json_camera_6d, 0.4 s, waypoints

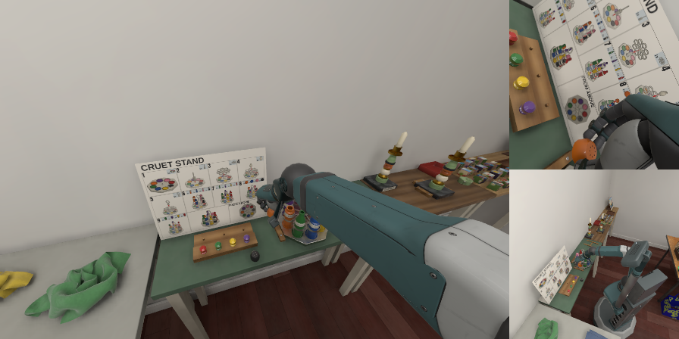R 57 135 560, 24 71 66, -65 -39 65, 24, tips 15 28 125, 24 67 125, 6 67 125. Base. Camera 571, 0 -83 -55
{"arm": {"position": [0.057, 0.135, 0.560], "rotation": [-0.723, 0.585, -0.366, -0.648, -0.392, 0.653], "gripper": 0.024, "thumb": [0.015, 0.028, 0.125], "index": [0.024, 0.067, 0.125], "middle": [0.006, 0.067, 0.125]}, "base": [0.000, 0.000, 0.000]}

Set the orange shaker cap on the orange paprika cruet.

{"arm": {"position": [0.123, 0.112, 0.599], "rotation": [-0.804, 0.531, -0.267, -0.531, -0.440, 0.724], "gripper": 0.009, "thumb": [0.016, 0.045, 0.120], "index": [0.023, 0.059, 0.123], "middle": [0.006, 0.059, 0.122]}, "base": [0.000, 0.000, 0.000]}
